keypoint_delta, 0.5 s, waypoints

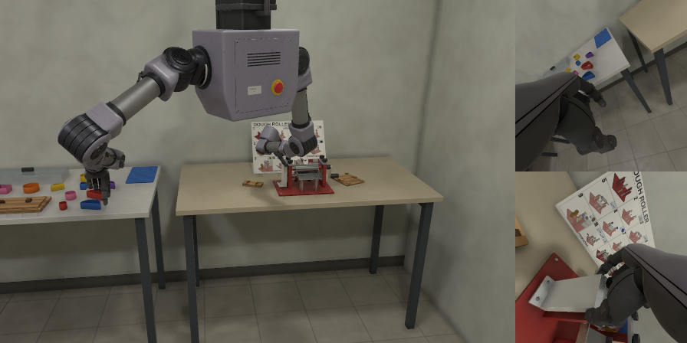R 136 675 2020, 49 87 6, 0 -7 100, 35, tips 15 12 124, 23 78 126, 5 45 63, -12 42 56, -28 40 50. L -533 590 1366, 0 100 0, 31 0 -95, 32, tips 15 -14 124, 23 -79 126, 5 -44 74, -11 -40 66, -27 -37 59. Base. Camera 822, 0 34 94, 100 0 0

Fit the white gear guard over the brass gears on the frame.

R500512499501499516500501487t503520497i498481496m500500500r500500500l500500500 L500500500t500501500i500500500m500500500r500500499l500500500 B500500500
